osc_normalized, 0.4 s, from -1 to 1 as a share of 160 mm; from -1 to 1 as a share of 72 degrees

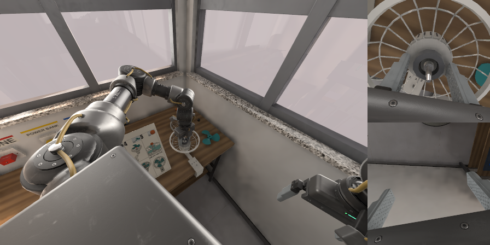R 356 -152 336, 0 0 -100, 0 100 0, 110. L 462 335 119, -1 0 -100, 99 -17 -1, 56. Base. Head 40 45. Camera 113 52 713, 55 45 -70, 64 -77 0

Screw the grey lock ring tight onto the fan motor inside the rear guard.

[0.000, 0.000, 0.000, 0.000, 0.000, 0.000, -1.00, 0.000, 0.001, 0.002, 0.003, -0.002, 0.662, -0.01, 0.000, 0.000, 0.000, 0.000, 0.000]
